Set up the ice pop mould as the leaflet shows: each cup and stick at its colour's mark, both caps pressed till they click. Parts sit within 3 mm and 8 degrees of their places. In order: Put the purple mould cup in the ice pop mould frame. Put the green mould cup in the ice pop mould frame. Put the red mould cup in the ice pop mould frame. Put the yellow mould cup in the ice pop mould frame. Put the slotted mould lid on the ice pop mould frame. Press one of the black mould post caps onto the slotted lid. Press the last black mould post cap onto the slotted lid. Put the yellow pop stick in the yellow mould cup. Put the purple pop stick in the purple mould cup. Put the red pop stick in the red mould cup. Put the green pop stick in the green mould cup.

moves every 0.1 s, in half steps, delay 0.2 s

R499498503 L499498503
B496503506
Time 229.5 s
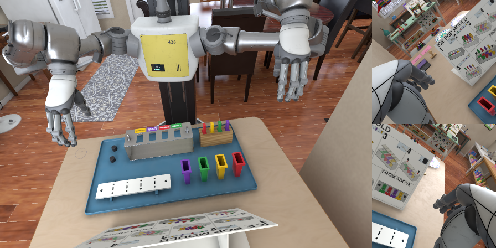C543 R415596357500600500489500401104t509490633i525612635m507613635r489613631e348573428 L557579371500600500511500599104t509510633i525388635m507387635r489387631e613581445

B486510520
B474519538
B464525552
B460528557
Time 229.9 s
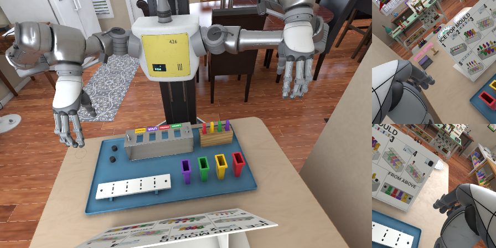C543 R427597358501600501495501400104t509490633i525612635m507613635r489613631e358573426 L568579380501600501505499600104t509510633i525388635m507387635r489387631e621581458

B462526554
B471521542
B483512525
hold
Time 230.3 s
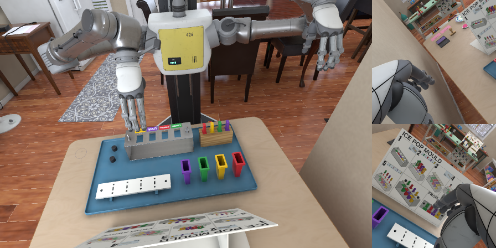C543 R465595370499600500510500400104t509490633i525612635m507613635r489613631e384573425 L602579413499600500490500600104t509510633i525388635m507387635r489387631e640581495

hold
hold
hold
hold
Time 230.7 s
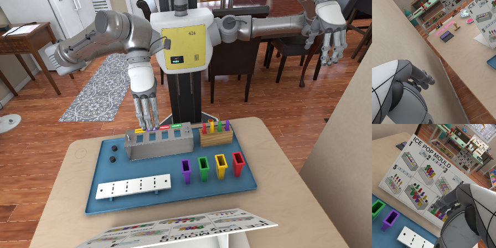C543 R467597369500600501511501401104t509490633i525612635m507613635r489613631e387573425 L603579414500600501489499599104t509510633i525388635m507387635r489387631e641581498

hold
hold
hold
hold
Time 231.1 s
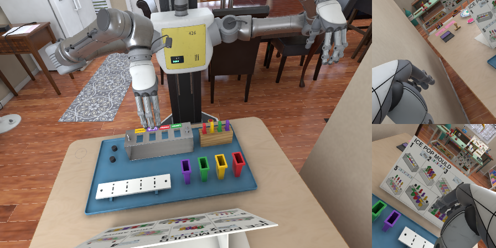C543 R468596370500600500511500401104t509490633i525612635m507613635r489613631e387573425 L604579415500600500489500599104t509510633i525388635m507387635r489387631e641581499

hold
hold
Re495472508
Re491448516
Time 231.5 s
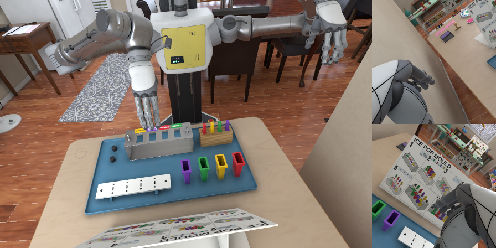C543 R467596370500600500511500401104t509490633i525612635m507613635r489613631e387573425 L603579415500600500489500599104t509510633i525388635m507387635r489387631e641581499

Re492444518
Re496444519
Re499444520
Re501446519
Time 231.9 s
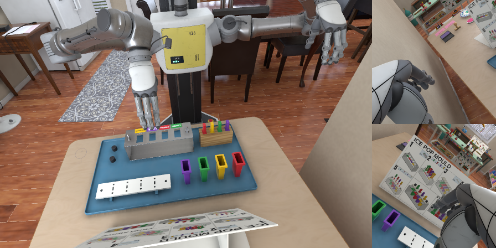C543 R468596370500600500511500401104t509490633i525612635m507613635r489613631e385561428 L603579415500600500489500599104t509510633i525388635m507387635r489387631e641581499

hold
Re501488504
hold
hold
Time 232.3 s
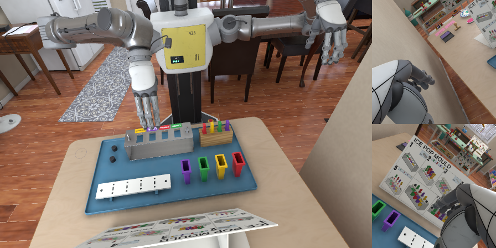C543 R467596370500600500511500401104t509490633i525612635m507613635r489613631e385554431 L603579415500600500489500599104t509510633i525388635m507387635r489387631e641581499

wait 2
Rr500493501
Rr499465497
Ri501500500r499435471
Rr500443448
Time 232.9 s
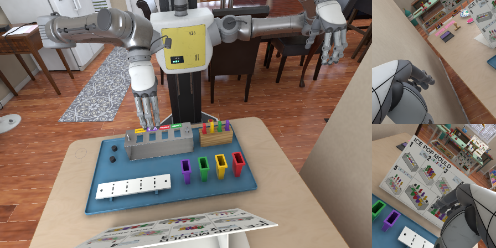C543 R467596370500600500511500401104t509490633i525612635m507613635r489608632e385553431 L603579415500600500489500599104t509510633i525388635m507387635r489387631e641581499

Rr500471447
Rr501494473
hold
Rr501500496
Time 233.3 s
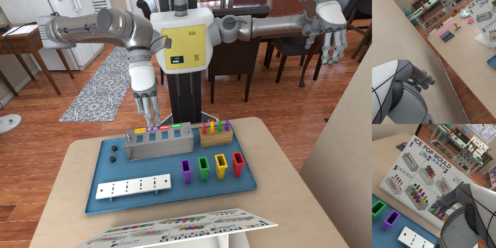C543 R467596370500600500511500401104t509490633i526612635m507613635r488544578e385553431 L603579415500600500489500599104t509510633i525388635m507387635r489387631e641581499

R504504499t501505501i500496501m500497500
R512514491t501507501i500495501m500495500
R526530479i500495500m500495500
R540548465t501503500i500496500m500495500
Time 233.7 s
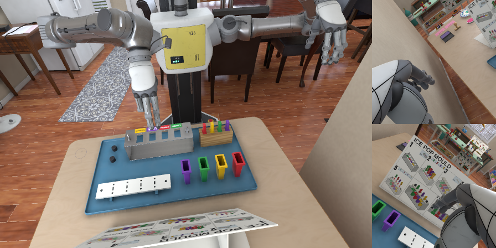C543 R468597370500600500511500401101t509493634i526610636m506611635r489544572e386554430 L603579415500600500489500599104t509510633i525388635m507387635r489387631e641581499

R551562459i500501500m500499500
R553566458t500513501i500495501m500493500r500500498
R551570459t499500500i500500499m500499500r500500499
R546576463t500509501i500495500m500495500r500500499
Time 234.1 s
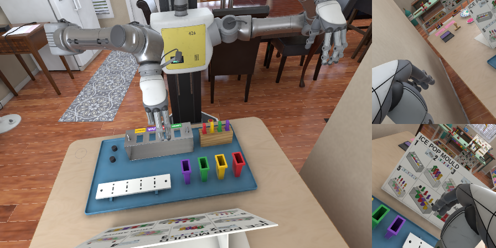C543 R477608362500600501511501401092t510498634i526607636m506606635r490544572e396560423 L603579415500600500489500599104t509510633i525388635m507387635r489387631e641581499

R538582470t499494499i500501499m500501500r500500501
R526586479
R517578487
R506560493i500501500
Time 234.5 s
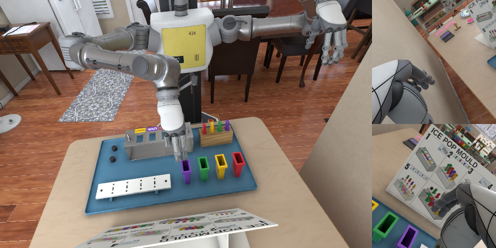C543 R487624354499600501511501401084t511502635i526603636m506603635r490544571e406569417 L603579415500600500489500599104t509510633i525388635m507387635r489387631e641581499

R501536497
hold
R499502503
hold
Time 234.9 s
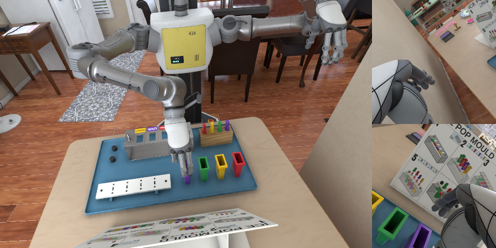C543 R488635353500600500511501401090t510498634i526604635m506604635r490544571e407573416 L603579415500600500489500599104t509510633i525388635m507387635r489387631e641581499

hold
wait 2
R497496503
R495496504
hold
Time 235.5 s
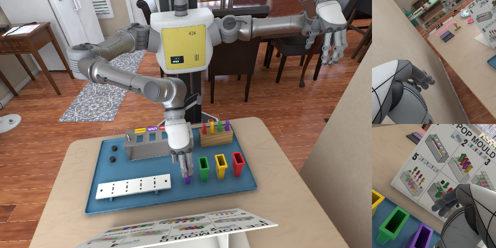C543 R488635353500600500511500401090t510498634i526604635m506604635r490544571e407573416 L603579415500600500489500599104t509510633i525388635m507387635r489387631e641581499

hold
hold
R498508501t500502500i500497500m500497500
R500516500t501506500i500493500m500493500
R500526500t501509500i500490500m500490500
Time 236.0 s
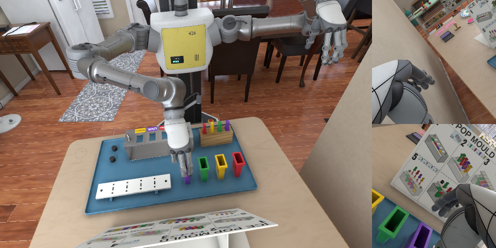C543 R488635353500600500511500401090t510498634i526604635m506604635r490544571e407574416 L603579415500600500489500599104t509510633i525388635m507387635r489387631e641581499

R499528503t502510500i500490500m500489500
R497528503t502510500i500490500m500490500
R497520503t502510500i500490500m500490500
R498512501t502510500i500489500m500489500
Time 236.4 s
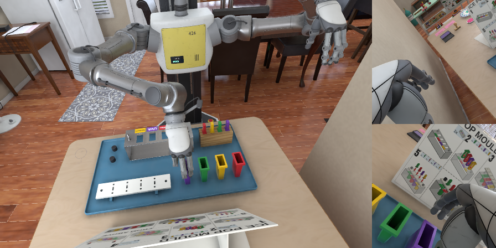C543 R488641353500600500511500401068t512508634i526592635m506592635r490544571e407577416 L603579415500600500489500599104t509510633i525388635m507387635r489387631e641581499

Rt502510500i500495500m500495500
Rt500498500i500495500m501500500
Rt500506499m500497499r500500499
R497496503t501515498i499492499m500491498r500500497
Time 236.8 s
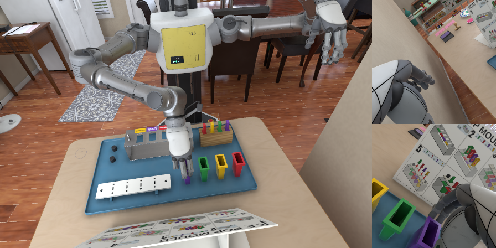C543 R488643353500600500511500401051t513516634i526583636m506583636r490544571e407577416 L603579415500600500489500599104t509510633i525388635m507387635r489387631e641581499

R497478503t502524496i499490498m500489497
R494456507t502523496r500500497
R485430517t502525495i499488498m500487497r500500497
R473414530t502524495r500500497
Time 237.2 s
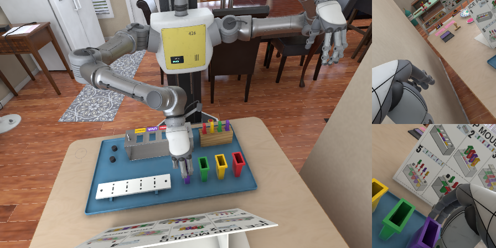C543 R488641353500600500511500401049t513517634i526582635m507582635r490544569e406575416 L603579415500600500489500599104t509510633i525388635m507387635r489387631e641581499

R455416545t502524496r500500497
R442430561t502524496r500501497
R433448571t502524496r500501497
R430460574t502524495r500501497
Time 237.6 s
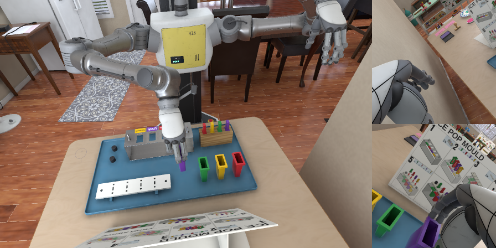C543 R482625360500600499511499401049t513517634i526581635m507582635r490544565e396566422 L603579415500600500489500599104t509510633i525388635m507387635r489387631e641581499

R427468577t502524495
R425470578t502524495r499501498e427474554
R425476578t502524495
R430482574t502524496r500502499
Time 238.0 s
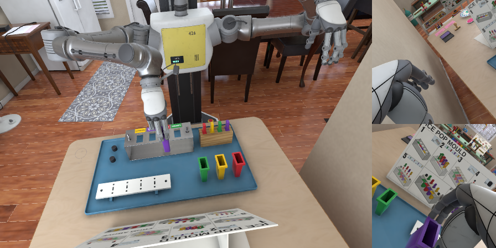C543 R468617376500600499511499401049t513517634i526581635m507582635r489545561e380560432 L603579415500600500489500599104t509510633i525388635m507387635r489387631e641581499

R449502556t502524496
R468516534t502524496
R486516514t502525495
Rt502525495
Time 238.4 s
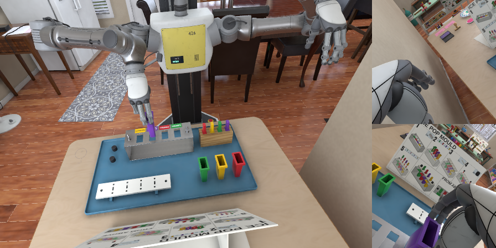C543 R456615389500600499511499401049t513517634i526581635m507582635r489547560e369559442 L603578415500600500489500599104t509510633i525388635m507387635r489387631e641581499

R499500503t502525495
Rt502525495
Rt502525495
Rt502525495
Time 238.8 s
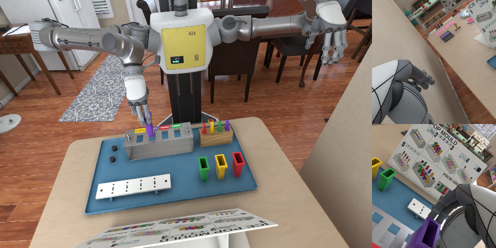C543 R455617390500600500511500401049t513517634i526581635m507582635r489547560e368559442 L603579415500600500489500599104t509510633i525388635m507387635r489387631e641581499

R500504500t502525495
R503514501498502501500t502525495
R504528500t502525495
R503538501t502525495
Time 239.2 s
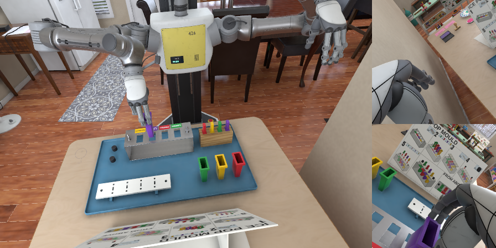C543 R455618389500600500511500401049t513517634i526581635m507582635r489547560e369559441 L603579415500600500489500599104t509510633i525388635m507387635r489387631e641581499

R498554501t502525495
R496574501t502525495
R499578503t502525495
R499566503t502525495e508526486
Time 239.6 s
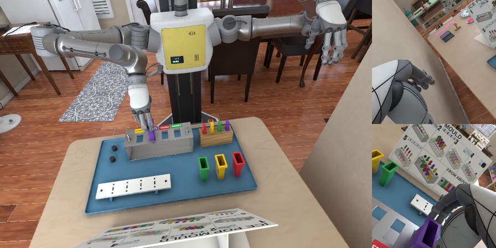C543 R455630389499600500510500401049t513517634i526581635m507582635r489547560e370565439 L603579415500600500489500599104t509510633i525388635m507387635r489387631e641581499

R499544503t502525495
Rt502525495
R499502503t503525495m499488497
Rt503525495
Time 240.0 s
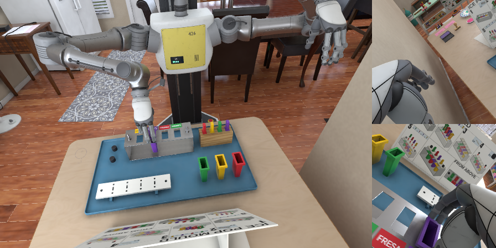C543 R455640389499600499510500401049t513517634i526581635m507582635r489547560e370568437 L603579415500600500489500599104t509510633i525388635m507387635r489387631e641581499

Rt503524496
Rt501512498i499494499m500494498
R499498503t500501500i500499500m501500500
R499496503t500499500i500501500m500501500
hold
R500484500t500499500i500501500m500501500
R502464499i500501500m500501500
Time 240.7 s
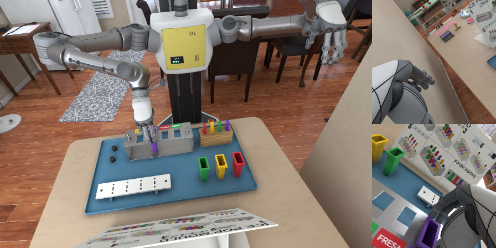C543 R455640389500600499510499401052t513515634i526583636m507583636r489547560e370568437 L603579415500600500489500599104t509510633i525388635m507387635r489387631e641581499

R517446489t499496500i500505500m500505500
R540438472t499494500i500508500m500508500r500498505
R568452454t499492500i500511500m500510500
R585478442t499491500i500511500m500511500r500499506
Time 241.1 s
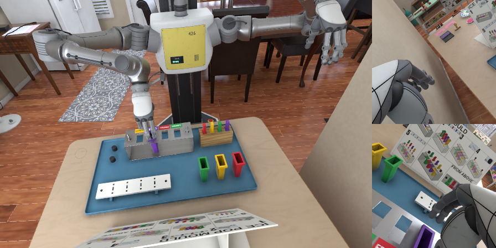C543 R459630386500600499510499401061t512511634i526588636m507588636r489546561e374565435 L603578415500600500489500599104t509510633i525388635m507387635r489387631e641581499

R591500437t498490500i499511500m500511500r500499506
R591506437t499492500i499509500m500509500r500499505
R590506439r500498504
R592506439497498499500r500499502
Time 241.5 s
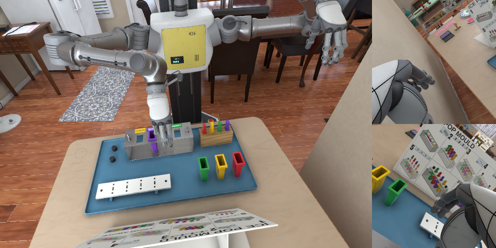C543 R478628373499600501510501401086t510499634i525602636m507602636r489544569e392566423 L603579415500600500489500599104t509510633i525388635m507387635r489387631e641581499

R590510438
R588516438
R572524449
R545532468
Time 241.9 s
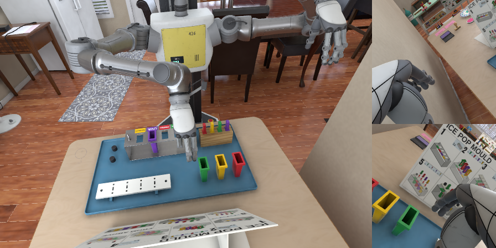C543 R497630359499600501511501401090t510498634i525604636m507604636r489543571e413570416 L604579415500600500489500599104t509510633i525388635m507387635r489387631e641581499

R520528486
R505514496
R500502500499500498500
hold
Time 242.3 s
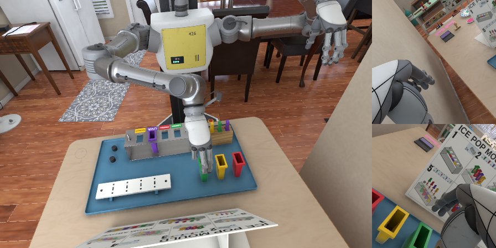C543 R504635355499600500511500401090t510498634i525604636m507604636r489543571e420574414 L603579415500600500489500599104t509510633i525388635m507387635r489387631e641581499

hold
R496508501t500502500i500498500m499497500
R496518501t501505500i500494500m499494500
R496526501t501508500i500491500m500491500
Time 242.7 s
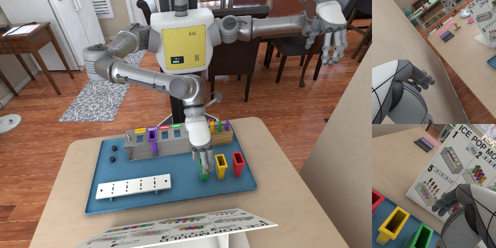C543 R504636355500600500511500401089t510498634i525604636m507603636r489543571e420574413 L604579415500600500489500599104t509510633i525388635m507387635r489387631e641581499

R498528501499500498500t502510500i500490500m500489500
R498526501t502510500i500490500m500489500
R497522503t502510500i500489500m500489500
Rt502509500i500489500m500489500
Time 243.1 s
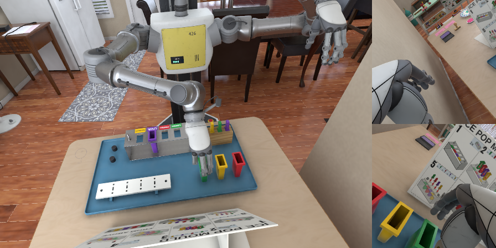C543 R504642354500600500511500401066t512509634i525592636m507590636r489543571e420577413 L603579415500600500489500599104t509510633i525388635m507387635r489387631e641581499

R499502503t502510500i500494500m500494500
Rt501503500i500495500m500498500
Ri500497500m500497499
R496496501t500512499i500493499m500492498r500500497
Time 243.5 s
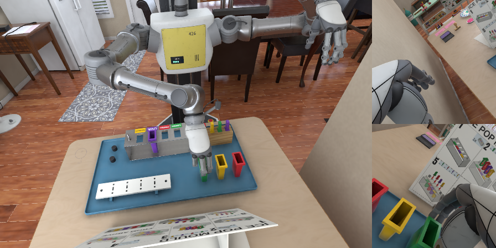C543 R504643355500600500511500401051t513516634i525583636m507583636r489543571e420578413 L603579415500600500489500599104t509510633i525388635m507387635r489387631e641581499

R496480501t501521496i499490498m500488497
R496460506t502524496i499489498m500489497r500500497
R489436517t502526495i499487498m499487497r500500497
R481418529t502525495m499486496r500500497
